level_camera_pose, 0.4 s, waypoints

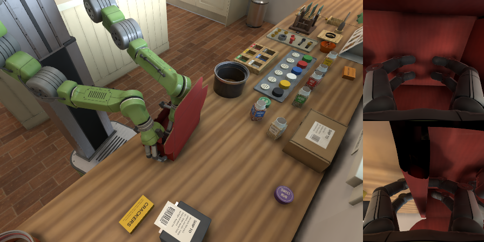R -66 707 418, 39 89 -22, 48 1 88, 6, tips 18 -13 125, 18 10 125, -18 24 138, -18 -23 136. L -11 727 554, 1 100 0, 46 0 89, 30, tips 18 23 131, 18 -23 130, -18 -24 131, -18 23 131. Base. Camera 727, 0 77 64, 100 0 0
R483677355539589478548501588006t500500500i500500500m500500500r500500500 L497682388501600500546500589030t500500500i500500500m500500500r500500500 B500500500

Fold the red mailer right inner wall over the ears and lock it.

R484677355558575468548501588000t501507496i500496498r500501499 L497684389500600500546500589038t501500501i500492504m500499502r500502502
